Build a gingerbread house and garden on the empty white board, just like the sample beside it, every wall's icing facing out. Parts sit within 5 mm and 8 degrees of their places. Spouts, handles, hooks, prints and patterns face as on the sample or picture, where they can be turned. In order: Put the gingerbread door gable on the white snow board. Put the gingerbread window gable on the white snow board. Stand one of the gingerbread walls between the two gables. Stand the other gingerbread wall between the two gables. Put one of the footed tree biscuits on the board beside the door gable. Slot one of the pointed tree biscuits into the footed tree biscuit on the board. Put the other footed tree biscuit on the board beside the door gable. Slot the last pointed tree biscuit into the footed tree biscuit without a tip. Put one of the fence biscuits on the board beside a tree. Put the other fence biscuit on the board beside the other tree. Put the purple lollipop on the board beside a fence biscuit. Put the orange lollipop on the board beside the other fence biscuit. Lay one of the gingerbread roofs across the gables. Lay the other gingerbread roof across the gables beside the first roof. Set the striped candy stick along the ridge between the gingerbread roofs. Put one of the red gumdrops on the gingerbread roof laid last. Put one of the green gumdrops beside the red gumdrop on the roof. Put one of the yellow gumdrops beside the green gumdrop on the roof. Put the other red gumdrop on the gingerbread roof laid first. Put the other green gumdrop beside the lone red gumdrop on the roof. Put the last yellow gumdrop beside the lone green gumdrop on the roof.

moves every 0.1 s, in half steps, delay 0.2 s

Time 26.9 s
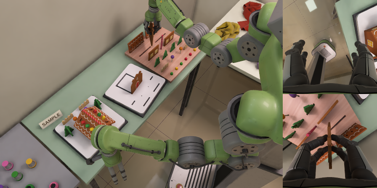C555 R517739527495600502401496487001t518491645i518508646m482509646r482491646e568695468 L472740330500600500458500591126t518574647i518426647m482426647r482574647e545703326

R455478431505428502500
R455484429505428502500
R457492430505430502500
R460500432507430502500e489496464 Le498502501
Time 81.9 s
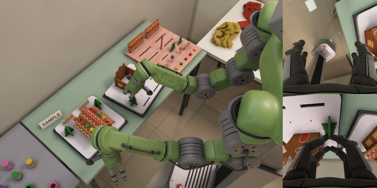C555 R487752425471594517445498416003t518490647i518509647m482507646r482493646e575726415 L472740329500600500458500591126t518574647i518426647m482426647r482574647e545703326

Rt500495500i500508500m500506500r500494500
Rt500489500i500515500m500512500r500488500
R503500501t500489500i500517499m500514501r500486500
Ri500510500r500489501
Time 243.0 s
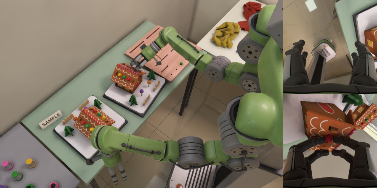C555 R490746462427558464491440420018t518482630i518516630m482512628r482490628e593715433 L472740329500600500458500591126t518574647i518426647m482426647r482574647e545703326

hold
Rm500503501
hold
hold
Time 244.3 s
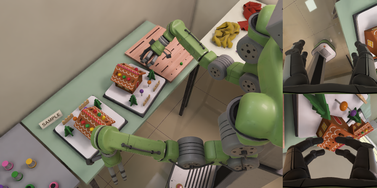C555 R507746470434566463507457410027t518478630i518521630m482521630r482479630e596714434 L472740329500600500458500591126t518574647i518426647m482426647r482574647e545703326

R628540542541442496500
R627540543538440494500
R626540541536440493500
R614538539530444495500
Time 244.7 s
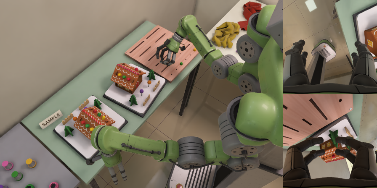C555 R533754479450578463542484411027t518478630i518521630m482521630r482479630e601714435 L472740329500600500458500591126t518574647i518426647m482426647r482574647e545703326

R600538534524450495500
R573536524516462496500
R548530514511474496500
R524522506
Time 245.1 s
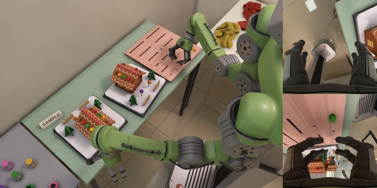C555 R555762487466586463571499430027t518478630i518521630m482521630r482479630e603715438 L472740330500600500458500591126t518574647i518426647m482426647r482574647e545703326

R509514501
hold
hold
hold
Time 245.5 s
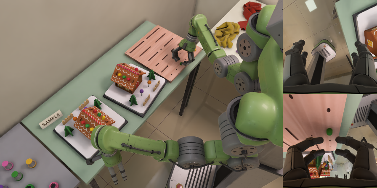C555 R559766488470588464577500436027t518478630i518521630m482521630r482479630e604717438 L472740330500600500458500591126t518574647i518426647m482426647r482574647e545703326

R501514497t500506500i500495500m500495500r500505500
R501528497
R501530497t500506500r500505500
R502522499t500503500i500495500m500495500r500505500
Rt500502500i500495500m500495500r500505500
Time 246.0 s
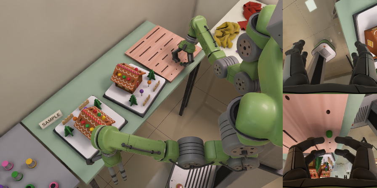C555 R559769488470588464577500436020t518482630i518518630m482519630r482482631e604719438 L472740330500600500458500591126t518574647i518426647m482426647r482574647e545703326

Rt500502500m500495500
Rt500498500i500499500m500499500r500501500
Rt500500498i500497498m500498498r500502498
R502502499500498500500r500502498
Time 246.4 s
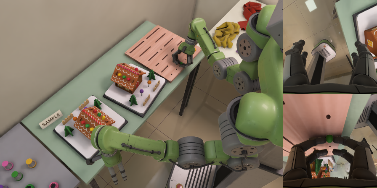C555 R559772488470588464577500436014t518485631i518514631m482513630r482487630e604721438 L472740330500600500458500591126t518574647i518426647m482426647r482574647e545703326

Rt500504499i500496498m500497498r500504498
Rt500503500i500498500m500498500r500502500
hold
R501498497t500501500i500497500
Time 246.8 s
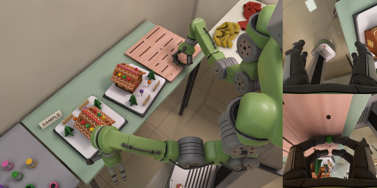C555 R559772488470588464577500436013t518484629i518513629m482511629r482489629e604721438 L472740330500600500458500591126t518574647i518426647m482426647r482574647e545703326

R501496497t500502500i500497499
R502494499
R502488499t500502499
R502480499
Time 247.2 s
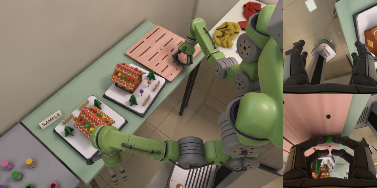C555 R559772488470588464577500437013t518485630i518514630m482510629r482490629e604721438 L472740330500600500458500591126t518574647i518426647m482426647r482574647e545703326

R501476497
R499472498500502500500
R488470496498506501500
R474468493494514502500
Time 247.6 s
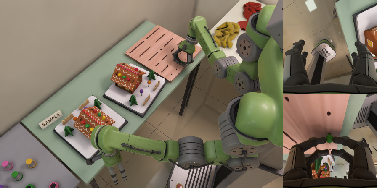C555 R559769488470588464577500436013t518485630i518514630m482510629r482490629e604719438 L472740330500600500458500591126t518574647i518426647m482426647r482574647e545703326

R450466484488524502500
R427464480484536504500
R406460475480544503500
R393460471474550505500
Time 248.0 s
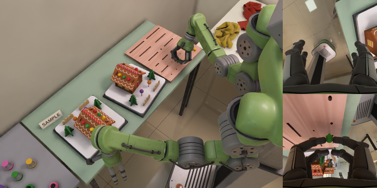C555 R554763487466587463571498429013t518485630i518514630m482510629r482490629e603715438 L472740330500600500458500591126t518574647i518426647m482426647r482574647e545703326

R386458469470552505500
R386460469468552505500
R386458469465552504500
R385458470462550506500t500504499i500495498m500498500r500502500
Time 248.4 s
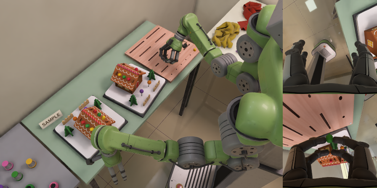C555 R532755481452580463544485411013t518485630i518514630m482510629r482490629e600714438 L472740330500600500458500591126t518574647i518426647m482426647r482574647e545703326

R385458470460548506500i500494498
R387462471460544506500r500502499
R400468473463538505500
R414474474468532505500
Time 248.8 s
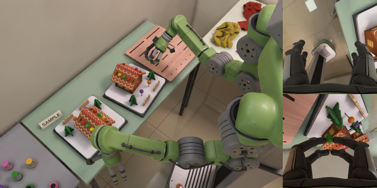C555 R508746475438569463513462408012t518485631i518514630m482509629r482491629e594713438 L472740330500600500458500591126t518574647i518426647m482426647r482574647e545703326

R439488478476524505500
R461496482486514503500
R481504490492506503500
R493504492t500502499i500495498m500501500r500499501
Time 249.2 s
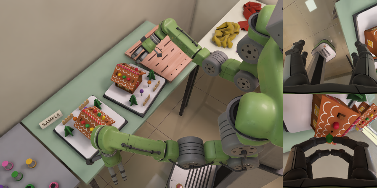C555 R489741470428559463494442419012t518485631i518513631m482508629r482492628e589712438 L472740330500600500458500591126t518574647i518426647m482426647r482574647e545703326

hold
hold
hold
R499504496502502499500
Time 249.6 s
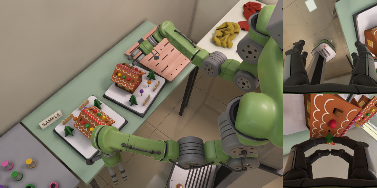C555 R487742468426557463493439421012t518485631i518513631m482509629r482492629e589713438 L472740329500600500458500591126t518574647i518426647m482426647r482574647e545703326

R495508493503502497500
R495508493
R499504496
hold
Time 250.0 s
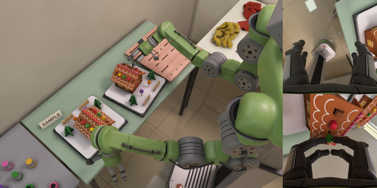C555 R486743468427558464492440420012t518485631i518513631m482509629r482492629e589713437 L472740329500600500458500591126t518574647i518426647m482426647r482574647e545703326

R501500497
hold
hold
R499500498501498502500
R497500497
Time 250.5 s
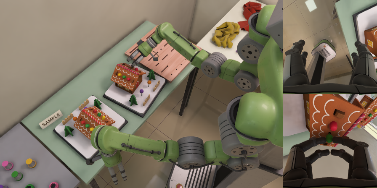C555 R486743467427558465491440420012t518485631i518513631m482509629r482492629e588713437 L472740330500600500458500591126t518574647i518426647m482426647r482574647e545703326

R497502497
R496504495
R497508492
R497508492
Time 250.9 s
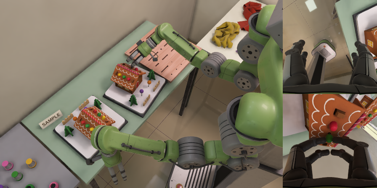C555 R485744467427558464492441420012t518485631i518513631m482509629r482492629e588714438 L472740329500600500458500591126t518574647i518426647m482426647r482574647e545703326

R500506494
hold
hold
hold
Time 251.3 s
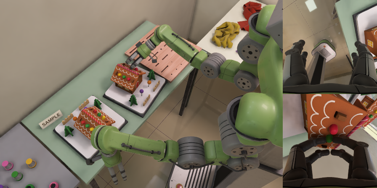C555 R484746465427558464492441420012t518485631i518513631m482509629r482492629e588714437 L472740329500600500458500591126t518574647i518426647m482426647r482574647e545703326

Rt500501499i500498499
Rt500500499i500499500
Rt500499500i500501500m500501500r500499500
Rt500498500i500502500m500502500r500498500
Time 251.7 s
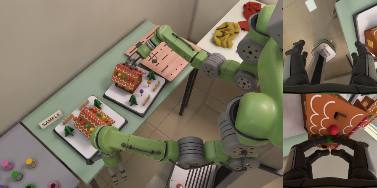C555 R484746465427558464492441420013t518485631i518513631m482509629r482492629e588714437 L472740329500600500458500591126t518574647i518426647m482426647r482574647e545703326

Rt500498500i500503500m500503500r500497500
Rt500497500i500503500m500504500r500496500
Rt500493500i500508500m500510501r500489501
Rt500495500i500507500
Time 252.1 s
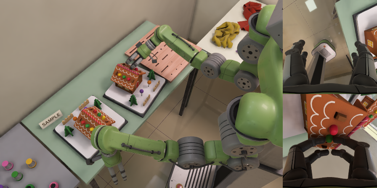C555 R484746465427558464492441420016t518483631i518515631m482511629r482490629e588714437 L472740329500600500458500591126t518574647i518426647m482426647r482574647e545703326

Ri500505500m500508501r500492501
Ri500503500
Rt500501500
hold
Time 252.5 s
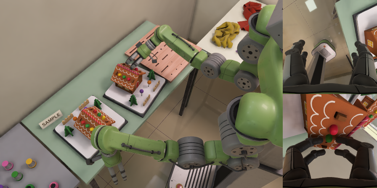C555 R484746465427558464492441420029t518477631i518522631m482521630r482479630e588714437 L472740329500600500458500591126t518574647i518426647m482426647r482574647e545703326

R503496501
R507490506r500499500
R516486515i500499500
R532484524
R554490538502500499500
R577500548
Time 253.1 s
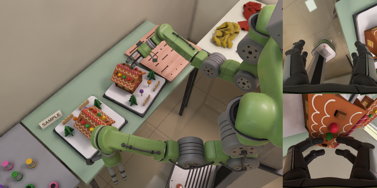C555 R485744467427558464492441420029t518478631i518523631m482521630r482479630e588714437 L472740329500600500458500591126t518574647i518426647m482426647r482574647e545703326

R595508557503500497500
R609518560507500495500
R615524562510502492500
R617524563516502490500e532494501
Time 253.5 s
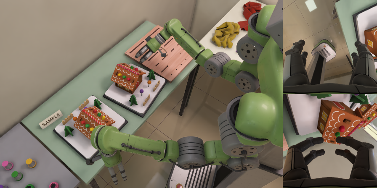C555 R499744476427559465491442419028t518478631i518522631m482521630r482478630e594714438 L472740329500600500458500591126t518574647i518426647m482426647r482574647e545703326

R615524564519504487500
R617524563524504483500
R616526562525504482500
R615524564527504481500
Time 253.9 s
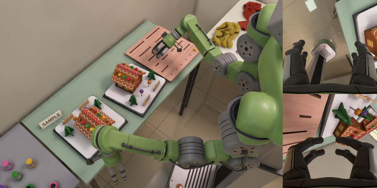C555 R523749490430566473487451414028t518478631i518522631m482521630r482478630e601713438 L472740330500600500458500591126t518574647i518426647m482426647r482574647e545703326

R615526562525504480500
R615524564527506480500
R615524564527506481500
R617524563527506481500
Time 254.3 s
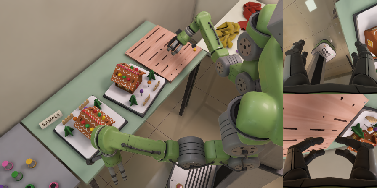C555 R546755503438578487479468408028t518478631i518522631m482521630r482478630e606714437 L472740329500600500458500591126t518574647i518426647m482426647r482574647e545703326

R609524560525504482500
R596526552524504483500
R575526541518504485500
R551524528513502489500
